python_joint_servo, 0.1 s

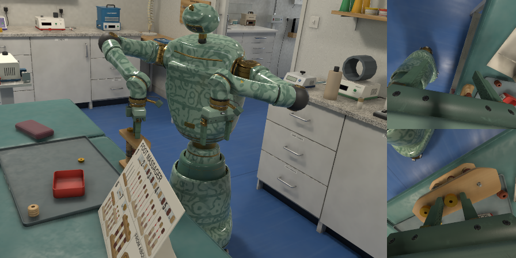R joints 119 13 -116 94 128 -80 137, 498 -34 875, 0 -1 -100, 63 78 0, 36. L joints 97 63 -75 113 135 -124 -19, 468 308 946, 0 0 -100, 92 -39 0, 95. Torso joints 236. Base. Camera 1546 873 1463, -79 -48 -37, -55 83 8
right.servo_j([2.069, 0.222, -2.021, 1.645, 2.228, -1.403, 2.391])
right.gripper.move(0.036)
left.servo_j([1.691, 1.100, -1.315, 1.978, 2.358, -2.170, -0.337])
left.gripper.move(0.095)
torso.move(0.236)
base.move(0.000, 0.000, 0.000)

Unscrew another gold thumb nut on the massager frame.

right.servo_j([2.067, 0.224, -2.020, 1.648, 2.226, -1.403, 2.386])
right.gripper.move(0.021)
